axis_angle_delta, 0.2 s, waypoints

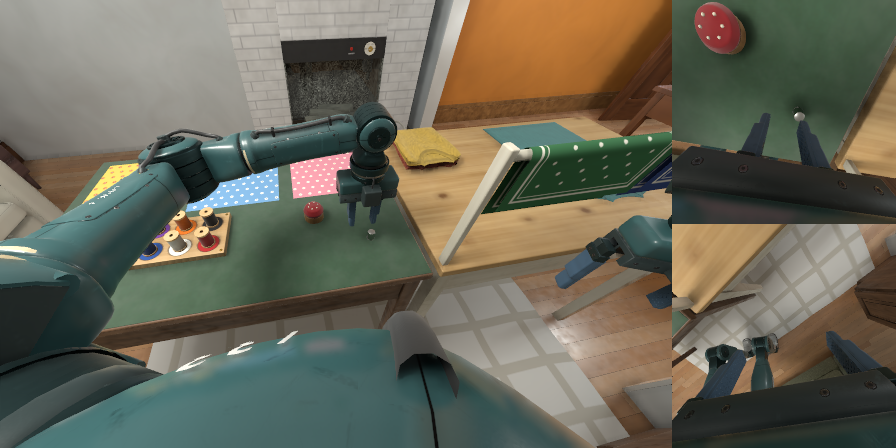R 369 -326 917, 0 0 -100, 0 -100 0, 110. L 476 59 851, 0 0 -100, 42 -91 -1, 38. Base. Head 15 48. Camera 106 20 1242, 65 17 -74, 26 -97 0

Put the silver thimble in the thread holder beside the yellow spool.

right position: 0.0 0.0 0.0
left position: 1.0 -2.5 -5.0; rotation: -0.30 -0.76 -0.58 0.2; gripper: 3.5
base: 0.0 0.0 0.0
